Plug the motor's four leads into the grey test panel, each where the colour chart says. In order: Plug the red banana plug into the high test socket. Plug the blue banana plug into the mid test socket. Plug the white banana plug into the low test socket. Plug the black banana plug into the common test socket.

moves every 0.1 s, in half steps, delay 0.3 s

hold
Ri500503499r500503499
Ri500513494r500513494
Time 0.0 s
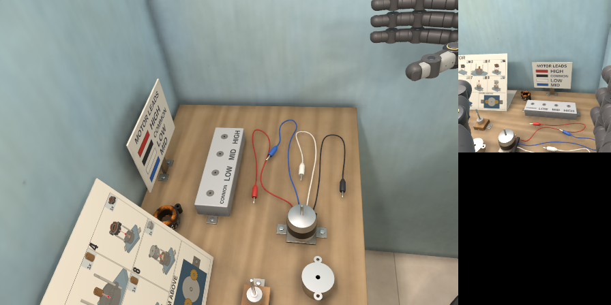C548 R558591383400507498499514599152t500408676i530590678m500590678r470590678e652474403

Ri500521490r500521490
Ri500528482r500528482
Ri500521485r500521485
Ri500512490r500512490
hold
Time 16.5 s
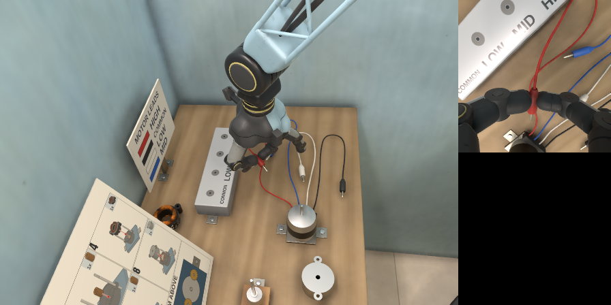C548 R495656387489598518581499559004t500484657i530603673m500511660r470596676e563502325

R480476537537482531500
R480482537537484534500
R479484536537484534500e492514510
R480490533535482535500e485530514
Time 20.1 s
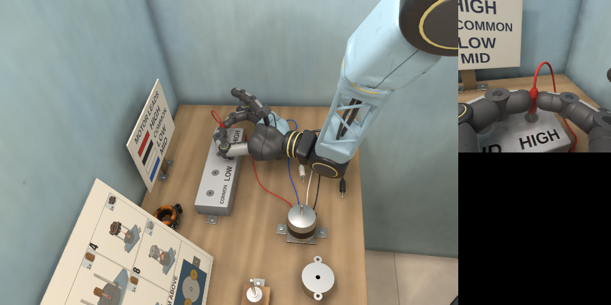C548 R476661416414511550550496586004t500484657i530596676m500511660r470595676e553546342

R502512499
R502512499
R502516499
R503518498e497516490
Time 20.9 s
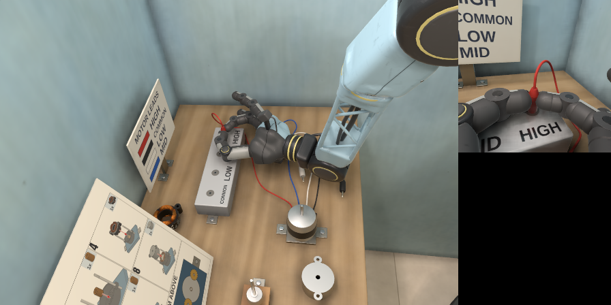C548 R476664416414510550550496586004t500484658i530596676m500511660r470595676e553549342

hold
R503512498
R502506499
R500500500
R500496500
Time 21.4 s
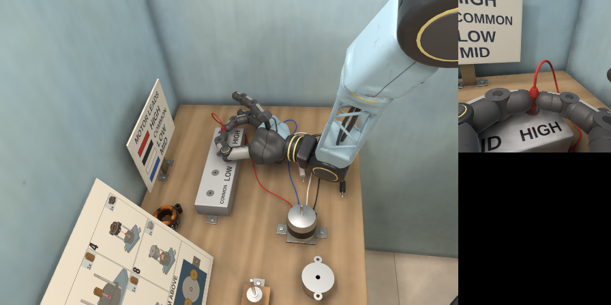C548 R476664416414510550550496586004t500484658i530596676m500511660r470595676e553549342

R498494501
hold
hold
R500498500
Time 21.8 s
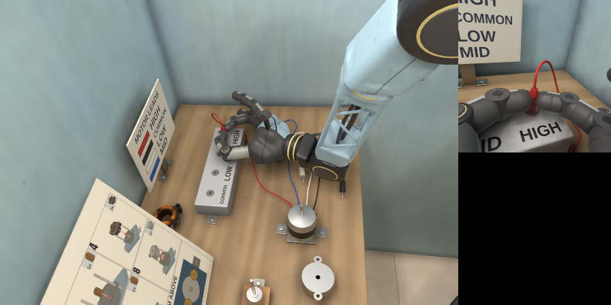C548 R476664416414511550550496586004t500484658i530596676m500511660r470595676e553548342

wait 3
Rt500516490m500473482
Rt500507496m500487493
Rt500499500m500499500
Rm500500499
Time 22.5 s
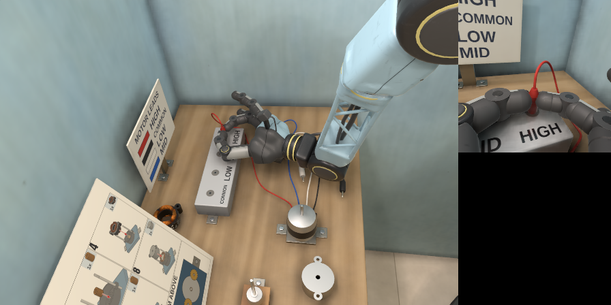C548 R476664416414511550550496586004t500484658i530596676m500511660r470595676e553548342

R500500500t500499500m500500499
R500500500m500500499
Rt500498500m500501500
Rt500494499i500507497m500506499r500507497
Rt500491500i500516491m500510499r500516492
Rt500493500i500517490r500517491
Rt500498500i500516490m500504500r500516490
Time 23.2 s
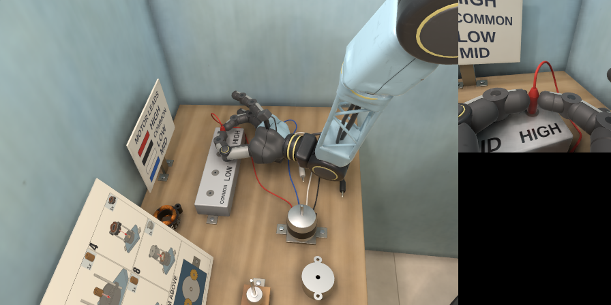C548 R476664416414511550550496586011t500481658i530596675m500515661r470596675e553548342

Rt500501500i500514490r500514489
Ri500511491m500498500r500512490
R509490495i500508493m500499500
R519478489r500505496
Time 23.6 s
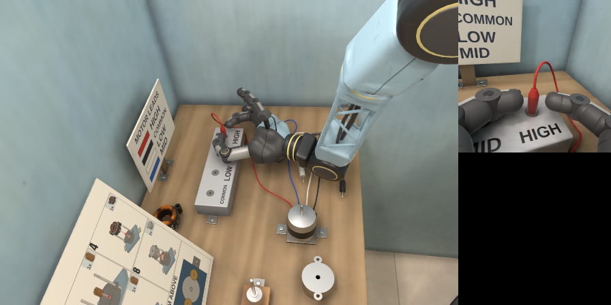C548 R476664416414511550550496586024t500476657i530616664m500522660r470616664e553548342

R530468484497500495500
R539464484492502486500
R540462485482510478500
R537468487473520474500e523384479
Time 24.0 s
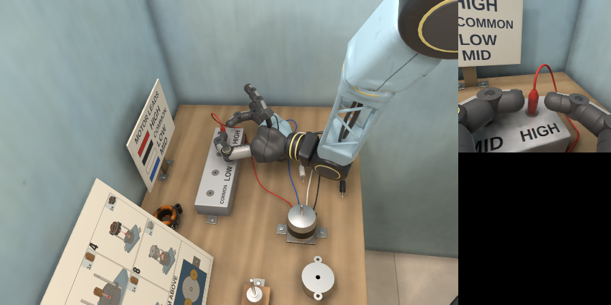C548 R479661415414511550550496586022t500476658i530624657m500521660r470624657e553542341

R532476490467526473500e528388476
R528482493467530473500
R525486495466532474500
R522488494465534477500
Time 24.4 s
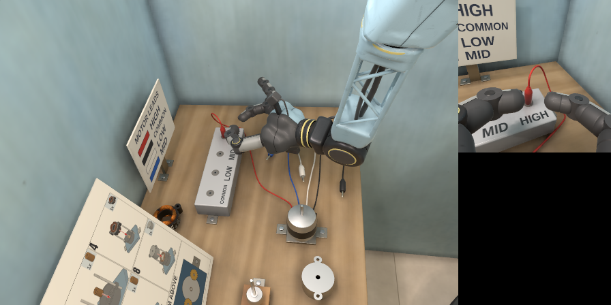C548 R488654412425535556560501580022t500476658i530624657m500521660r470625657e558520337

R520490495463534478500
R519492496463534480500
R517496497464534482500
R517498497465532484500
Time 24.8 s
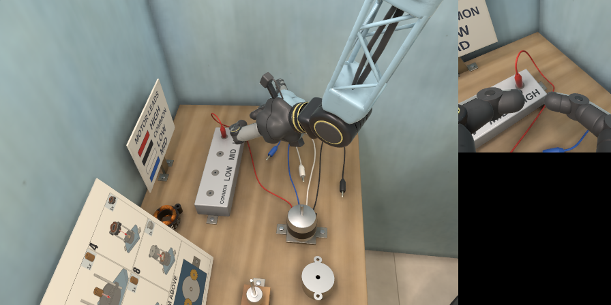C548 R494652411447561559578508562022t500477658i530624657m500521660r470625657e563504334

R514498496466532485500
R510498497465532488500e472540403
R509500495465532488500e474548425
R513502499465534488500e478546459
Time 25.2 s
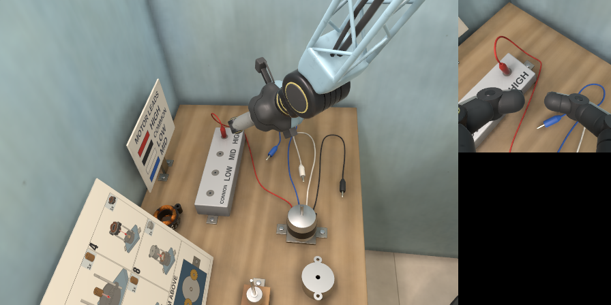C548 R498651410469580551592512538022t500477658i530624657m500521660r470625657e563502322

R515504502465536488500e482542492
R513504502463536489500e486534520
R513508502464536491500
R514512503465536495500
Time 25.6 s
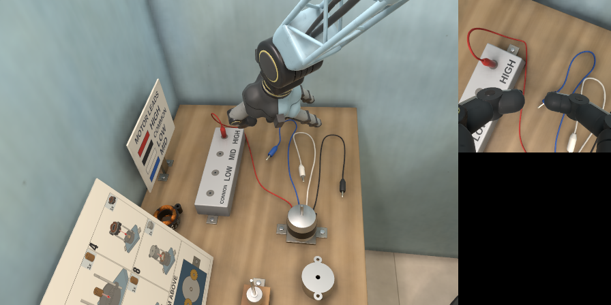C548 R501652409486593534599511510022t500477658i530624657m500521660r470625657e558510313

R512514504464538498500
R511516503464538498500
R511522503467540499500
R511528503470542501500e497532558
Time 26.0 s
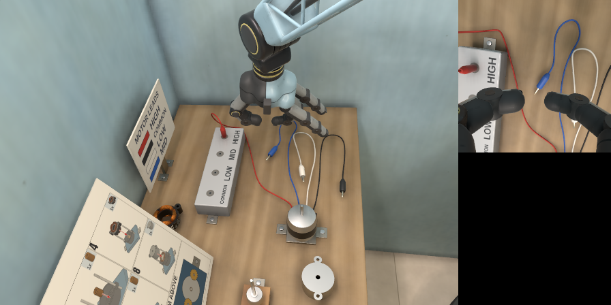C548 R504654408496599511598506480022t500477658i530624657m500521660r470625657e557515323

R511534503476538503500e495536543
R508540502487530501500
R507542503496522500500
R503538501
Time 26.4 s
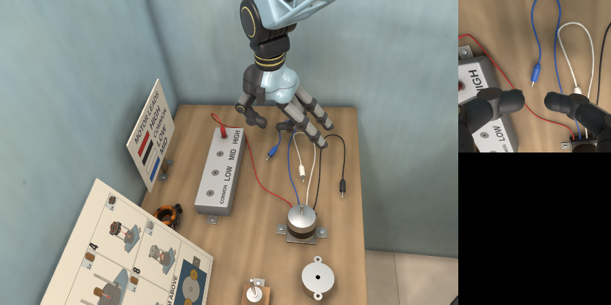C548 R506660408496599491587499451022t500477658i530624657m500521660r470625657e556522334

R500526500
R500512500
hold
hold
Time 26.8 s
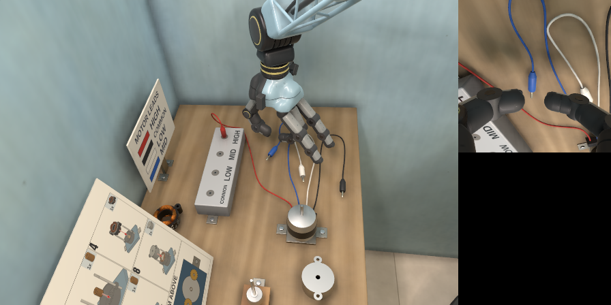C548 R507668408495599489582498443022t500477658i530624657m500521660r470625657e555527336

hold
R495514496500510500500t500498500m500502500
R491528493500520500500
R494534494501514502500
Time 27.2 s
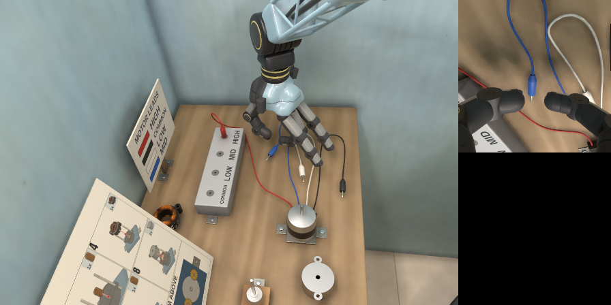C548 R507668409495599489582498443022t500477658i530624657m500521660r470625657e555527336

R499532498
R503528501
R501522502
R500516500
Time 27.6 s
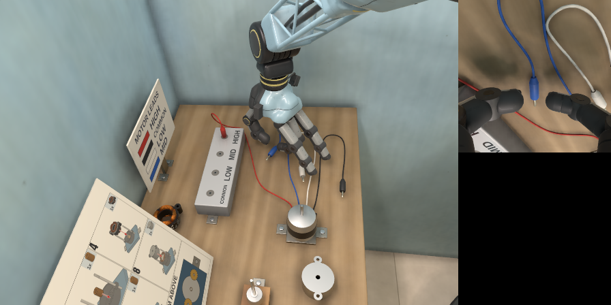C548 R506675407493599490576499435025t500475658i530624657m500523660r470625657e554531336

R500510500
hold
hold
Rt500502501m500499501
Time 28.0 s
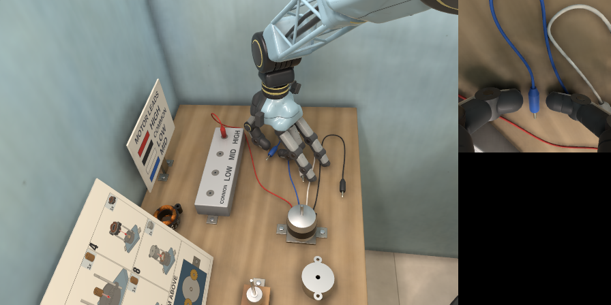C548 R506678408493599490576499436025t500475657i530624657m500523660r470625657e554534337

Rt500505501m500496501
hold
Rm500496501
Rt500503501m500496501
Rm500496501
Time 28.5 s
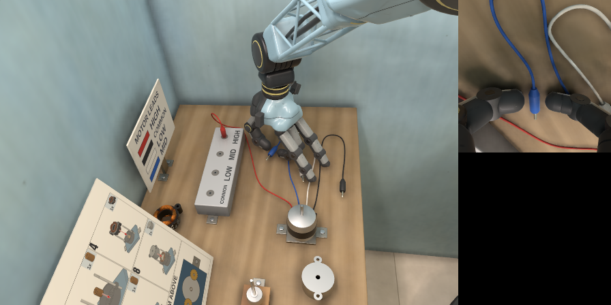C548 R506678408493599490576499436019t500478657i530624657m500521659r470625657e554534337

R501506497t500503500m500496500
Rt500503500m500495500
Rt500503500m500495500
Rt500498500m500500501
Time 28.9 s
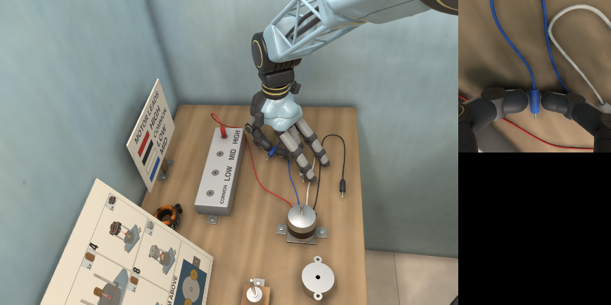C548 R506678408493599490576499436011t500482657i530624657m500516660r470625657e554534337

Rt500505497i500497503m500490495r500497503
Rt500512493i500494505m500480487r500493506
Rt500517490i500493506m500473481
Ri500493506r500492506
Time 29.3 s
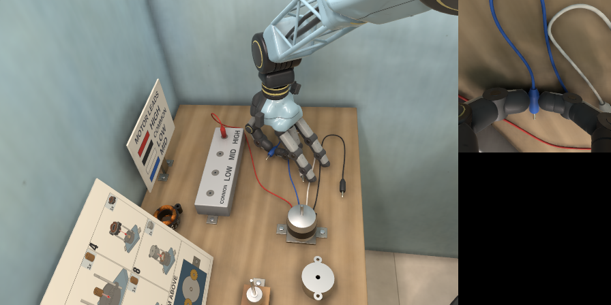C548 R506678408493599490576499436008t500482657i530624657m500514659r470624657e554534337

Rt500518490i500492506m500473482r500492506
Rr500492506
Ri500492506r500492506
Rt500518490i500492506m500472481r500492506
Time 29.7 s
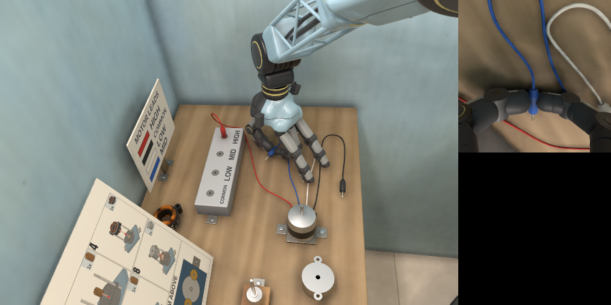C548 R506678407494599490576498436005t500484656i530622659m500512658r470618663e554534337

hold
R499502503
R498492501
R498476501t500518489i500492506m500471480r500492505
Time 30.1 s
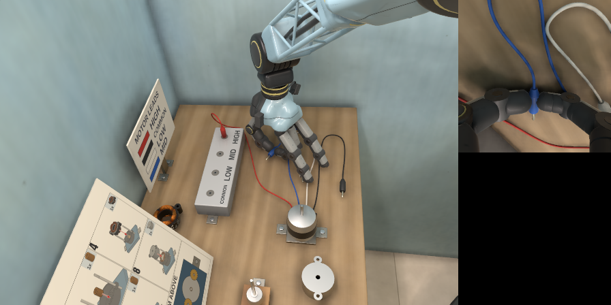C548 R506678407495599489576497435004t500485657i530620661m500512659r470616665e554534338

R495454499505496501500i500492505r500492505e501470471
R489436497513492499500i500492505r500493504
R482432492527486502500i500492505r500493504
R480438491539480507500i500492505r500493504
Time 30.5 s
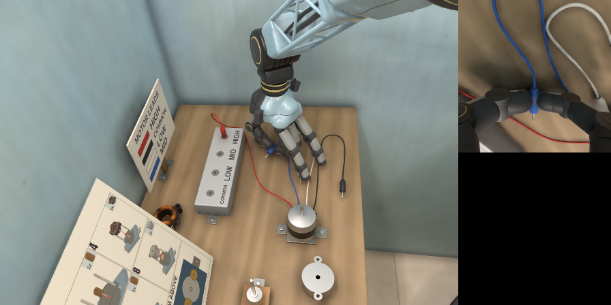C548 R506673408494599491577499436004t500485657i530612666m500512659r470608670e554531335

R480448491547480512500i500492504
R479458492548482518500i500492504r500496502
R479466492545486520500i500493504e513462425
R480470493541488518500e514466445
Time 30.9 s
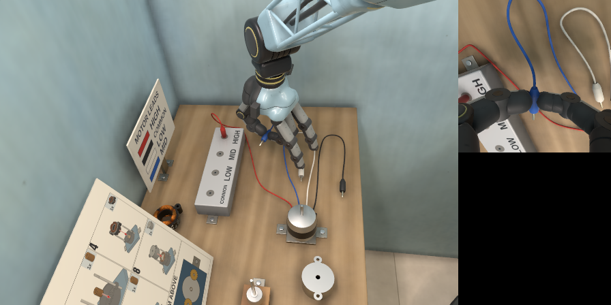C548 R501659406486597519584521451004t500485657i530602672m500512659r470600674e555520317

R482478492534490515500i500496503r500498501e516462484
R488486496525494511500
R498494501520498507500e518458545
R495492499517496506500e523452570
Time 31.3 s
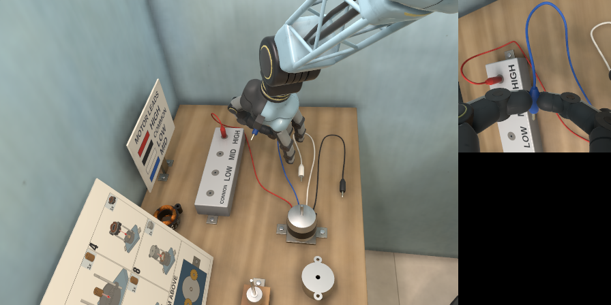C548 R496653405473587540584542466004t500485657i530596675m500512659r470598675e559510308

R486488497516494507500e520462565
R481486495517494509500e513478541
R473484490527492507500e496506486
R464482487540488501500e480538431
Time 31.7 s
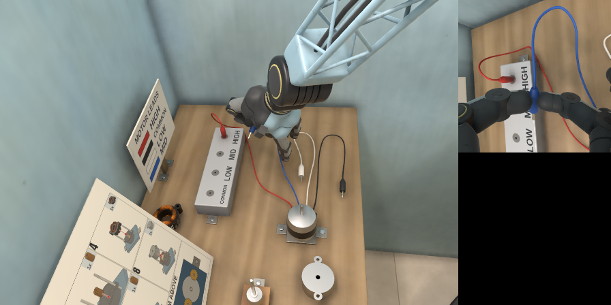C548 R495651406468580551583550475004t500485657i530595677m500512659r470597676e563502319

R460484487544488492500e472558402
R463490489541488483500e473576388
R468494493538488478500
R470498492536488474500
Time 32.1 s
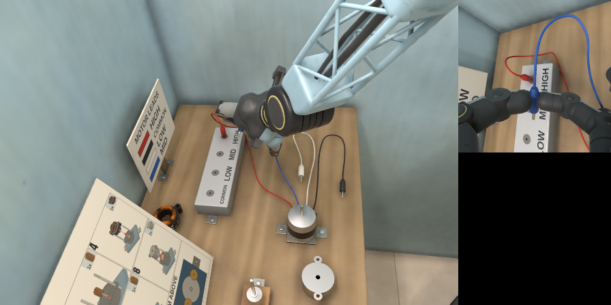C548 R487647404463563568585552498004t500485657i530595677m500512659r470597676e560508309

R473502493536488471500
R476508495538488470500
R476510495538486470500
R475518497540482474500
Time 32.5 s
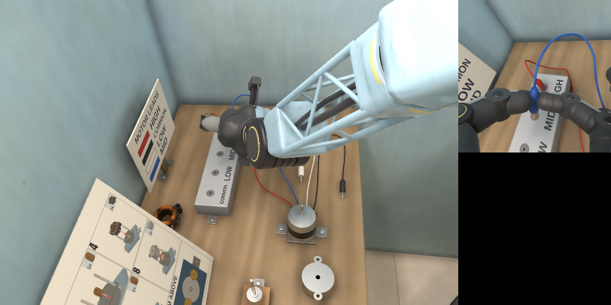C548 R481646403467552579593534516004t500485657i530595677m500512659r470597676e556522293

R476524498539480479500e489596458
R478532502532482488500e493600460
R481534504524486497500
R490534506
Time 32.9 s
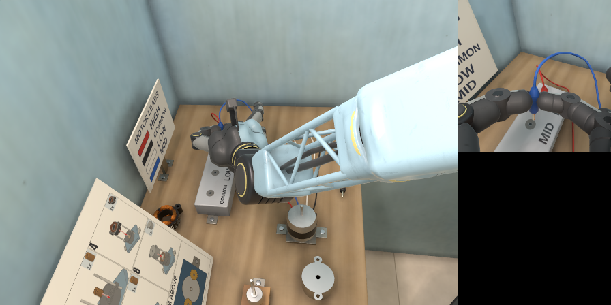C548 R475650402464533588593506536004t500485657i530595677m500512659r470597676e553538287

R495528503
R498514504
R499506503500498500500
hold
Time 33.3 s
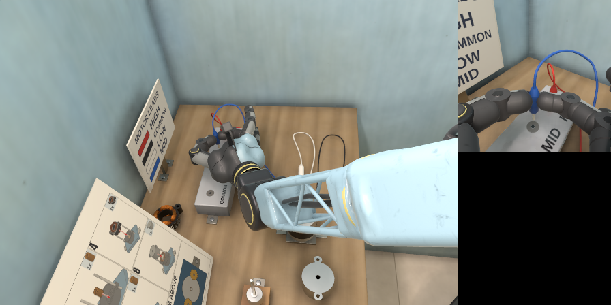C548 R473656403461526588592502540004t500485657i530595677m500512659r470597676e552552285

R502500499
hold
hold
R502506499503502501500
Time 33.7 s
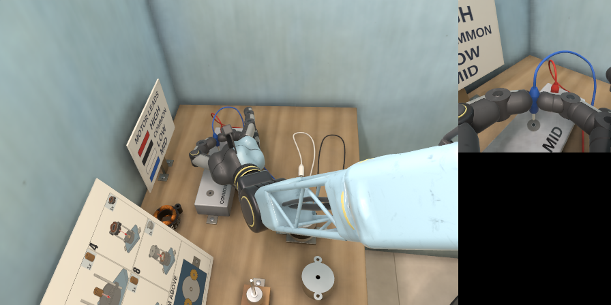C548 R473657404460526588591502541004t500485657i530595677m500512659r470597676e552552285

R503514498504502502500
R502516499
R500510500
R499508503
R499508503
